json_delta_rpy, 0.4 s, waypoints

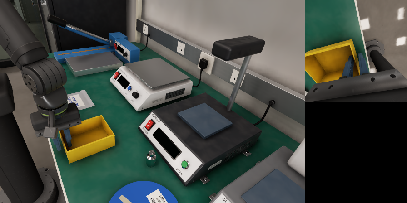R 422 226 32, 0 0 -100, 0 -100 0, 17. Camera 882 203 484, -66 48 -57, 54 84 7

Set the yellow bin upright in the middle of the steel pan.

{"arm": {"position": {"x": 0.0, "y": 0.0, "z": 8.0}, "rotation": {"roll": 0.0, "pitch": -0.1, "yaw": 0.0}, "grip": 0.00}}
